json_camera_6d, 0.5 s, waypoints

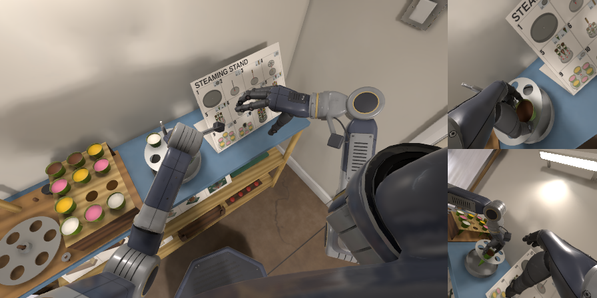R 86 -77 551, -55 30 78, -78 -52 -35, 96, tips 15 -12 123, 21 106 124, 4 106 125, -13 107 122, -28 104 102. L -128 4 711, 0 55 83, 46 74 -49, 30, tips 15 -16 125, 15 -77 126, 6 -44 69, -10 -41 61, -21 -40 55. Base. Camera 734, 0 -54 -84
{"right": {"position": [0.086, -0.077, 0.551], "rotation": [-0.303, 0.801, -0.516, -0.781, -0.520, -0.348], "gripper": 0.096, "thumb": [0.015, -0.012, 0.123], "index": [0.021, 0.106, 0.124], "middle": [0.004, 0.106, 0.125], "ring": [-0.013, 0.107, 0.122], "little": [-0.028, 0.104, 0.102]}, "left": {"position": [-0.128, 0.004, 0.711], "rotation": [0.887, -0.386, 0.254, 0.462, 0.740, -0.489], "gripper": 0.030, "thumb": [0.015, -0.016, 0.125], "index": [0.015, -0.077, 0.126], "middle": [0.006, -0.044, 0.069], "ring": [-0.010, -0.041, 0.061], "little": [-0.021, -0.040, 0.055]}, "base": [0.000, 0.000, 0.000]}

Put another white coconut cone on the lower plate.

{"right": {"position": [0.086, -0.078, 0.551], "rotation": [-0.303, 0.801, -0.516, -0.781, -0.519, -0.347], "gripper": 0.096, "thumb": [0.015, -0.012, 0.123], "index": [0.021, 0.106, 0.124], "middle": [0.004, 0.106, 0.125], "ring": [-0.013, 0.107, 0.122], "little": [-0.028, 0.104, 0.102]}, "left": {"position": [-0.130, -0.008, 0.687], "rotation": [0.890, -0.385, 0.246, 0.457, 0.747, -0.483], "gripper": 0.045, "thumb": [0.015, -0.007, 0.125], "index": [0.015, -0.087, 0.126], "middle": [0.006, -0.044, 0.072], "ring": [-0.010, -0.041, 0.062], "little": [-0.021, -0.039, 0.058]}, "base": [0.000, 0.000, -0.001]}
